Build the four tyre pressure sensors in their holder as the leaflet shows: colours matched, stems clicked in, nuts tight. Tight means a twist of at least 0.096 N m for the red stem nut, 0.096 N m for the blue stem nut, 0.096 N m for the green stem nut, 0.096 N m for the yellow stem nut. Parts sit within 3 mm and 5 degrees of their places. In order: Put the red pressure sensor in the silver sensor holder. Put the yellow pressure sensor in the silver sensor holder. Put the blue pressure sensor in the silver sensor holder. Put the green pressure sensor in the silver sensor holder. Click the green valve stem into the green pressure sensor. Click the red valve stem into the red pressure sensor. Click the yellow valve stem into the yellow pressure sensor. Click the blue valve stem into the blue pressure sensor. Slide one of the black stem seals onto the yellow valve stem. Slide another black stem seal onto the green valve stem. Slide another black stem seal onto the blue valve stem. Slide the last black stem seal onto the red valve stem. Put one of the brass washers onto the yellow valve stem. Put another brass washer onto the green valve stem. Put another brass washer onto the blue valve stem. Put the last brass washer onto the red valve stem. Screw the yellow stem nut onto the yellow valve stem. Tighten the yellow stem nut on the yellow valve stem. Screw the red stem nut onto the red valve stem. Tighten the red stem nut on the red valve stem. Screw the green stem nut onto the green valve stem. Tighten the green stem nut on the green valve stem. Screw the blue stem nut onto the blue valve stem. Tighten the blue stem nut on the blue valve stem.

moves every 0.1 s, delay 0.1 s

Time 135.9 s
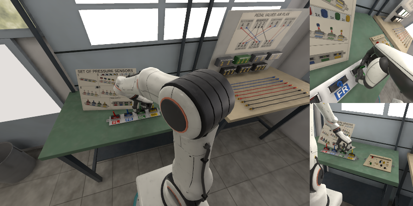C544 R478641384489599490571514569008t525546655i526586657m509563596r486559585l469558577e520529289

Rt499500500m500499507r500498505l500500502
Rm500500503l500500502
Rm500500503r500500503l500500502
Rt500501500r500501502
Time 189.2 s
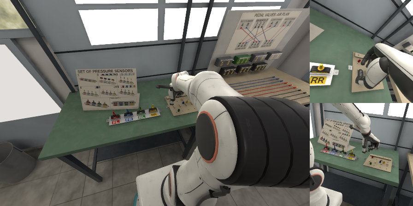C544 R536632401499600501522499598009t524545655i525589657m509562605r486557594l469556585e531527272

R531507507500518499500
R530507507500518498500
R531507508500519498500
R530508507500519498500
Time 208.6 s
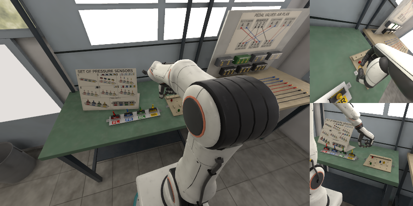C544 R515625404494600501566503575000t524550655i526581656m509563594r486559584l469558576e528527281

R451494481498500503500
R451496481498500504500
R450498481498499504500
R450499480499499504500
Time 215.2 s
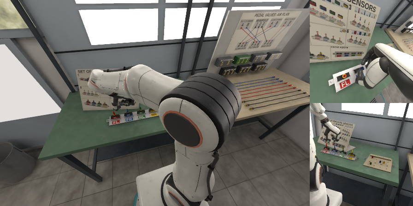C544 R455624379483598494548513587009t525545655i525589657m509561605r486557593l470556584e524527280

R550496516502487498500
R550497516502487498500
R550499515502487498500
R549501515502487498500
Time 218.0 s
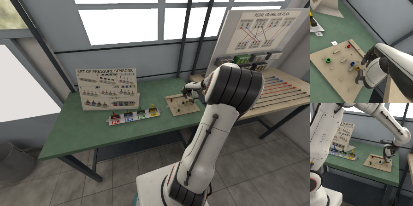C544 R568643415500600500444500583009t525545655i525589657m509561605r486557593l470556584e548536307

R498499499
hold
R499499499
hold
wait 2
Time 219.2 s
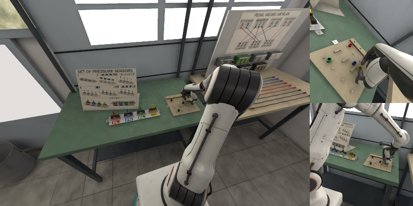C544 R567649415500600500444500583009t525545655i525589657m509561605r486557593l470556584e549537309

R500506499
hold
R500499499
Rt500503500i501497500
Rt500505500i501495500
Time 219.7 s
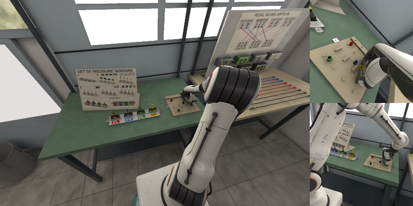C544 R567651415500600500444500583009t525545655i525589657m509561605r486557593l470556584e549537310

hold
Rt500504500i500495500
Ri500495500
Rt499503500i500495500
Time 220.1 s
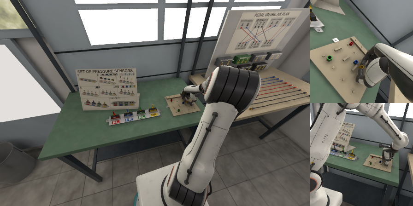C544 R567651415500600500444500583001t525550655i526583657m509561605r486557593l470556584e549537310

Rt500500499i500498499
Rt501503497i501496497m500500496r500501497l500500497
Rt501507495i501493495m500499495r500500496
Rr500500496l501500496
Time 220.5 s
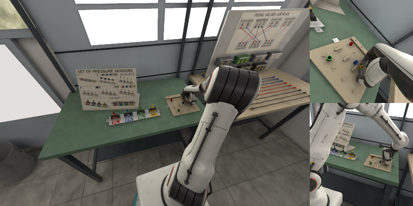C544 R567650415500600500444500583000t525550654i526581656m509562603r486558592l470556583e549537310

Rt501508497i502492496m500500495r500500496l501501496
Rm500500495r500500496
Ri501492497r500501496l501501497
Rm500500496r500501496l500501497
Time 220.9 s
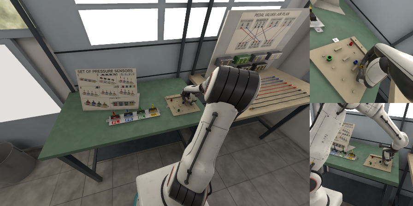C544 R567651415500600500444500583000t525551654i527581656m509561597r486557587l470557578e549537310

Rm500500496r499501496l500501497
R499498499
R499491499m500501496r499501497l500501497
R499482499
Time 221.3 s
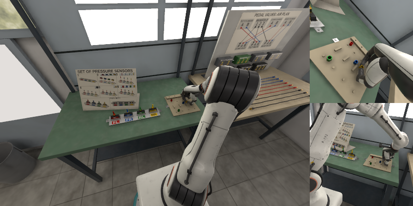C544 R567650415500600500444500583000t525551654i526581656m509561593r486558583l470558575e549537309

R493473497
R485468494m500502498r500502498l500501499
R473467490
R463471486
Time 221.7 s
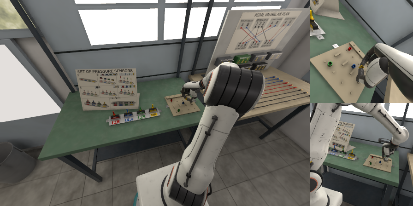C544 R562638414500600501444500583000t525551654i526581656m509563589r486560580l469559573e544533302

R456478484
R454484483
R453489482
R454491482
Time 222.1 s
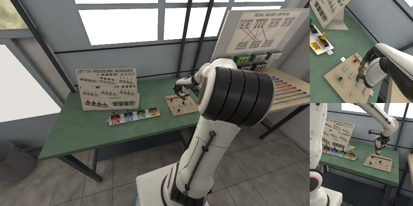C544 R543630407501600501444500583000t525551654i526581656m509564589r486560580l469560573e536528289

R453494483
R452496483
R452499482
R452500482
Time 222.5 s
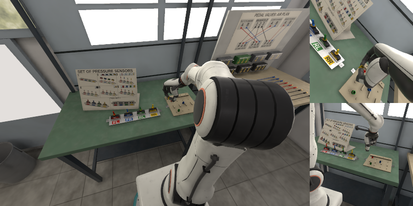C544 R523628399501600500444500583000t525551654i526581656m509564589r486560580l469560573e531527278

R455502483
R459503485
R468503488
R477503491
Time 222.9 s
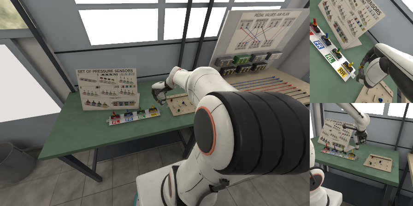C544 R504629393501600500444501583000t525551654i526581656m509564589r486560580l469560573e531527272

R488501495
hold
R501499500
hold
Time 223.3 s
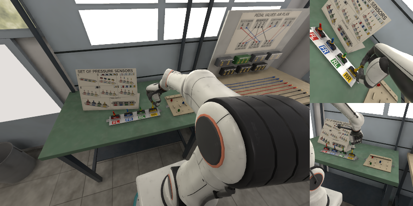C544 R499630391501600500444500583000t525551654i526581656m509564589r486560580l469560573e531527271

R501500500500500501500
hold
hold
hold
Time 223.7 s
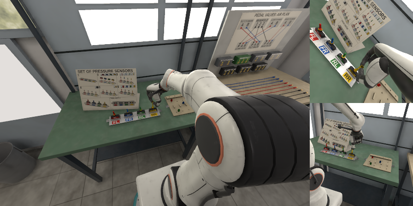C544 R500630391500600500444500583000t525551654i526581656m509564589r486560580l469560573e531527272

hold
hold
hold
hold
hold
R501499500
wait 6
R500507499t501507498i502492496r500501499
R500514498
R499517499
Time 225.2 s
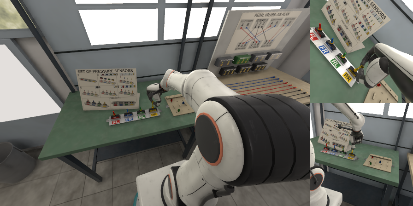C544 R500632391500600500444500583000t525551654i526581656m509564589r486561579l469560573e531527273

R500516499
R501514499
R501509500
R500504500
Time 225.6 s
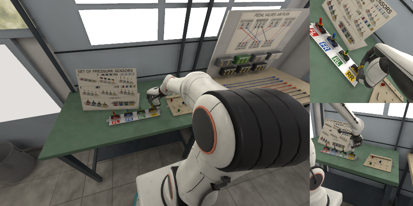C544 R499638391500600500444500583000t525551654i527581656m509564589r486561579l469560572e531527276

R500501499
hold
hold
R501502499499508500500t502509496i501491495
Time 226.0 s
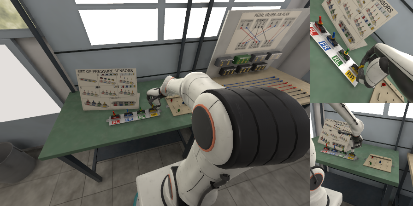C544 R499639391500600500444500583000t525551654i527581656m509564589r486561579l469560572e531527276

R501502498499515500500i501490495
R501501498500516500500
R500501498500515500500
R500501498500515499500
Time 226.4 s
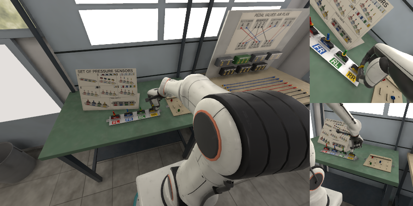C544 R500639391499600500462500592000t525551654i526580656m509564589r486561579l469560572e531527272

R500501498500515499500
R500501498500514500500
R500501498500514500500
R500501498500515499500
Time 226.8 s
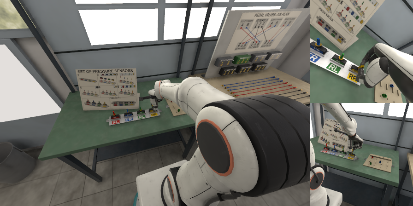C544 R500639390499600500483500598000t525551654i526581656m509564589r486561579l469560572e531527270

R500502498500516499500
R500502498499517499500
R500502498499519499500
R500502498500519499500
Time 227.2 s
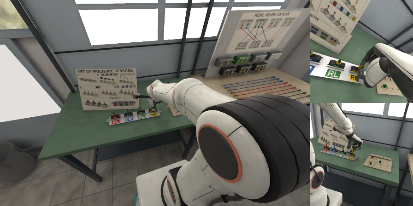C544 R500639390499600500508500600000t525551654i526581656m509564589r486561579l469560572e531527271

R500502498500519499500
R500502498499524500500
R500502498499534500500
R499502498499542499500
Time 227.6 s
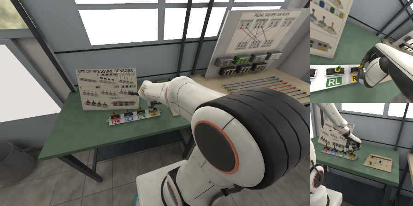C544 R500639390499600500542500591000t525551654i526581656m509564589r486561579l469560572e529527276

R499502498499547499500
R499502498499551499500
R498502498498551499500
R498503499498552500500
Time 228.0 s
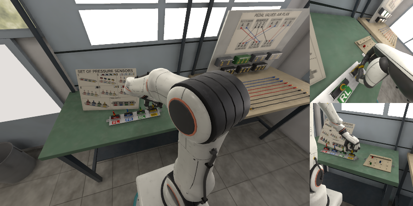C544 R500639389499600502591500540000t525551654i526580656m509564589r486561579l469560572e518530294

R498503499498552500500
R499503499498551500500
R499503500498551500500
R499503500498551501500
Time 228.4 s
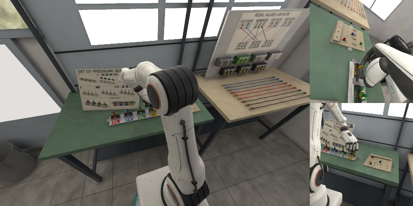C544 R499639389500600502593501464000t525551654i526580656m509564589r486561579l469560572e511538313

R499503500498551501500
R500502500499551501500
R500503501499552501500
R501502501499550501500
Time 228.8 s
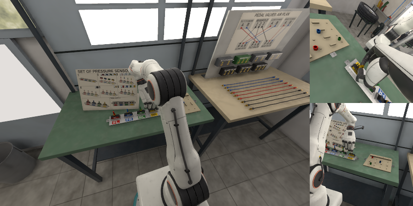C544 R498639389501600501542500409000t525551654i526580655m509564589r486561579l469560572e513546325

R501502501500541502500
R501502500500530502500t500507498i501493497
R502501499500516501500t500502499i500498499
Rt500499500i500501500
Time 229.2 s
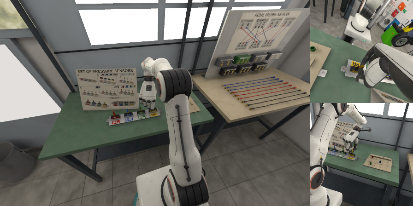C544 R497639390501600499488500401000t525551654i526580655m509564589r486561579l469560572e518546327

R502500499t501499500
R502499499500497501500t501498500i500502500
R501499498500487501500t501498500i500502500
R501499498501474500500t500498500i499502500
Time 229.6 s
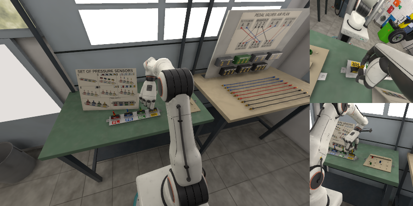C544 R498639389500600499491499400004t525548654i526582656m509564589r486561579l469560572e518546327

R501499498501461500500
R501499498500452499500i500501500
R501499498500447499500
R501499498500447499500
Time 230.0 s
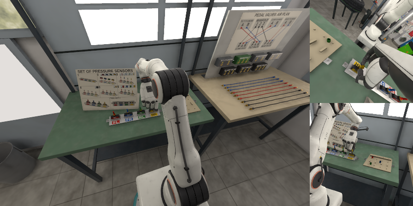C544 R498639389499600500550501414006t525546654i525584656m509564589r486561579l469560572e512544321

R502498499501447498500
R501498500501448498500m500500501r500500501l500500501
R501498499501447499500t500501500i500502500m500499507r500499502l500500504
R502498499501448499500i499502501m500499508r500497509l501497507
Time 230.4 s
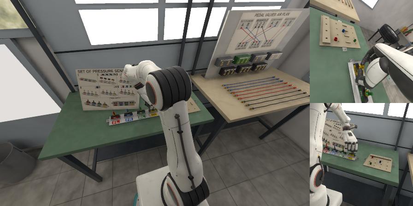C544 R499639389499600499597501477007t525546654i526584656m509564589r486561580l468560573e513535306

R502497500501448500500t499500501m500500508r500498506l502495506
R501498501501447500500m500500508r500496506l501497506
R502498500502449500500m500500503r500498505l501499505
R501497500502451500500m500500503
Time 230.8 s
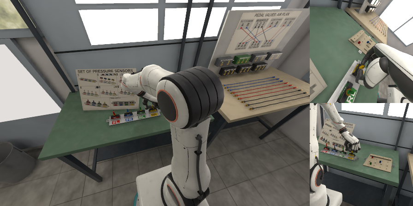C544 R500640390500600498585501553007t524546655i525587657m509563600r486557588l469555581e523528287

R501497500502455501500m500500503r500500503
R501498500502459501500r500501502l500500501
R501498500502464501500m500500503r500501502
R501498500502474501500m500500502r500501502
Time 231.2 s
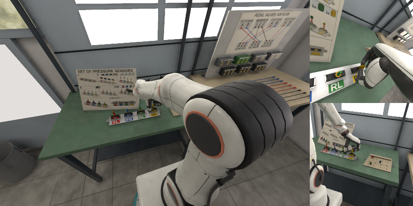C544 R500639390501600499533501594007t524546655i525587657m509562603r486557592l470555584e530527274

R501498501501482502500m500499502
R501498501501484501500
R501498501501484501500
R501498500501485501500
